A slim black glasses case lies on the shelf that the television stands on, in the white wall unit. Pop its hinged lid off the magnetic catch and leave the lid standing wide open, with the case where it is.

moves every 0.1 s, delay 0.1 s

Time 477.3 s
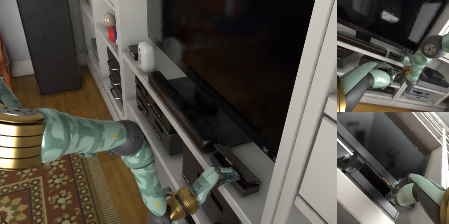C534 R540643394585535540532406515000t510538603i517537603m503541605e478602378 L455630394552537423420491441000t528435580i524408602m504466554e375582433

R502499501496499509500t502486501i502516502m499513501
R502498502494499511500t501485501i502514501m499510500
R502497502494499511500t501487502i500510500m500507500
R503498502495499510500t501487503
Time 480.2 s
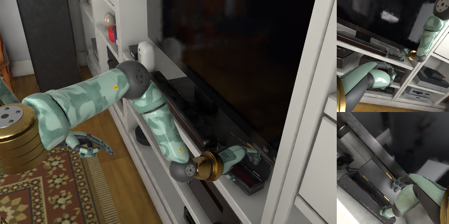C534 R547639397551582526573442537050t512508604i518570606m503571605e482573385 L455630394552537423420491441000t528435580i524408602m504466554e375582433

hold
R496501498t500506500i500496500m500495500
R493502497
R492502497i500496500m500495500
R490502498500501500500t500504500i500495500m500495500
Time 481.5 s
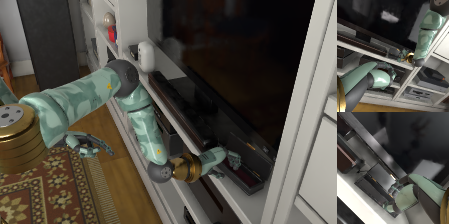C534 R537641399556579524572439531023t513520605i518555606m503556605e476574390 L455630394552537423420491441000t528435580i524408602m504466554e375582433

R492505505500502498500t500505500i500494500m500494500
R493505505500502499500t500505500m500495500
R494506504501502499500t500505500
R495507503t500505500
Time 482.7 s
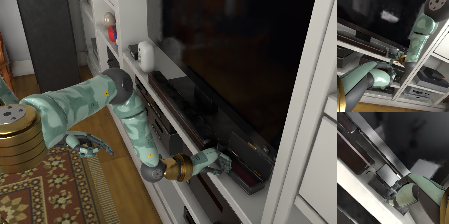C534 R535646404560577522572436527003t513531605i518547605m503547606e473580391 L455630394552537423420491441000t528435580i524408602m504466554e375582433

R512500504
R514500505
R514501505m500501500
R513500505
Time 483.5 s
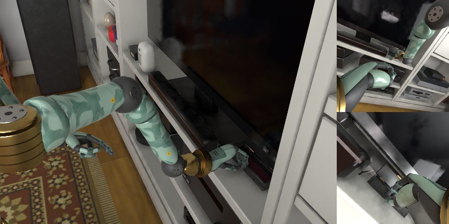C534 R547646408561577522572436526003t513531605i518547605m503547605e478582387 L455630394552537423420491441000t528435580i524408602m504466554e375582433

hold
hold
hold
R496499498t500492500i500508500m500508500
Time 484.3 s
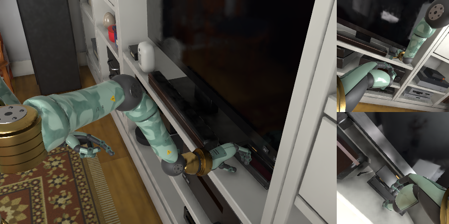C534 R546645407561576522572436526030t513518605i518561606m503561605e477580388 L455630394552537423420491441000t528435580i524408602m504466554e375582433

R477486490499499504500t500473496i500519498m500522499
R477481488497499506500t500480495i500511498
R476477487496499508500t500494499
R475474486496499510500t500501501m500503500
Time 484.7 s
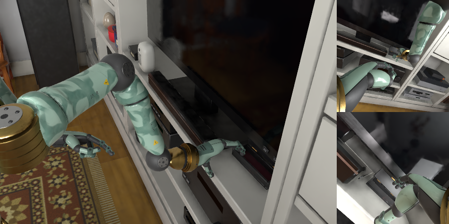C534 R537640404557579522574439528080t513490603i518586605m503585606e474569391 L455630394552537423420491441000t528435580i524408602m504466554e375582433

R475473485496499511500t500504502
R476474485496499511500
R478476486496498510500e485459487
R484482490497499507500e486470489
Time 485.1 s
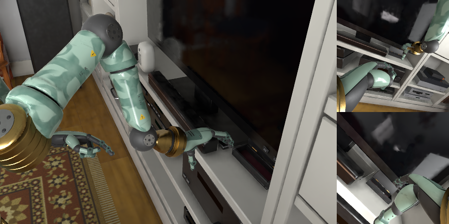C534 R526628398544588518582453533080t513488603i518589604m503590605e470550388 L455630394552537423420491441000t528435580i524408602m504466554e375582433

R490490494498500504500
R495496497
hold
hold
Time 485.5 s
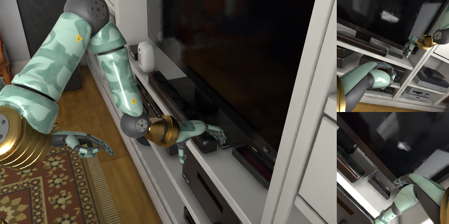C534 R520621394535593515585462535080t513489603i518589604m503590605e466541384 L455630394552537423420491441000t528435580i524408602m504466554e375582433

hold
hold
hold
hold
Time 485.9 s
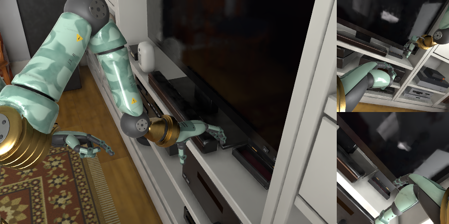C534 R520621394535593515586462535080t513489603i518589604m503590605e466541384 L455630394552537423420491441000t528435580i524408602m504466554e375582433

hold
hold
hold
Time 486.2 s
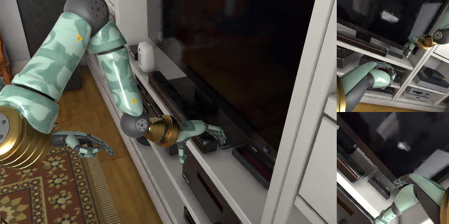C534 R520621394535593515585462535080t513489603i518589604m503590605e466541384 L455630394552537423420491441000t528435580i524408602m504466554e375582433

hold
hold
hold
hold
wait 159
done
